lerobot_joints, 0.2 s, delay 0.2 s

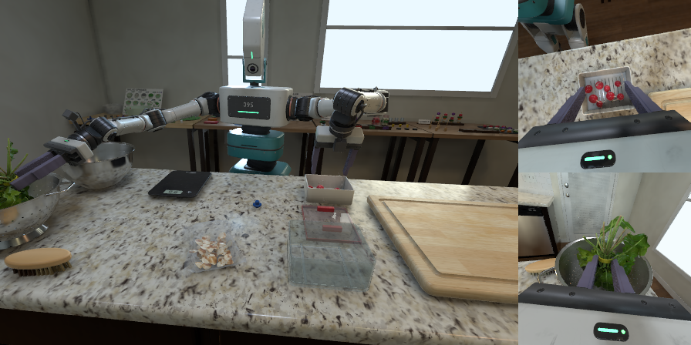R joints 77 28 -65 48 29 -34 -137, 859 -337 135, 93 -11 -34, -12 -99 1, 31. L joints 111 62 -105 85 115 -114 39, 381 387 98, -41 -9 -91, -23 97 0, 95. Torso joints 343. Base. Camera 1171 401 391, -88 -29 -38, -33 95 2
{"right_j1.pos": 77.0, "right_j2.pos": 28.5, "right_j3.pos": -64.8, "right_j4.pos": 48.2, "right_j5.pos": 28.5, "right_j6.pos": -34.3, "right_j7.pos": -137.3, "right_grip.pos": 25, "left_j1.pos": 111.1, "left_j2.pos": 62.1, "left_j3.pos": -105.4, "left_j4.pos": 85.3, "left_j5.pos": 114.9, "left_j6.pos": -114.2, "left_j7.pos": 39.3, "left_grip.pos": 74, "t1.pos": 343.3, "forward.pos": 0.0, "left.pos": 0.0, "turn_left.pos": 0.0}

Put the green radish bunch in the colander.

{"right_j1.pos": 76.5, "right_j2.pos": 28.4, "right_j3.pos": -64.8, "right_j4.pos": 48.0, "right_j5.pos": 27.8, "right_j6.pos": -33.8, "right_j7.pos": -136.6, "right_grip.pos": 64, "left_j1.pos": 111.1, "left_j2.pos": 62.1, "left_j3.pos": -105.4, "left_j4.pos": 85.3, "left_j5.pos": 114.9, "left_j6.pos": -114.2, "left_j7.pos": 39.3, "left_grip.pos": 74, "t1.pos": 343.3, "forward.pos": 0.0, "left.pos": 0.0, "turn_left.pos": 0.0}
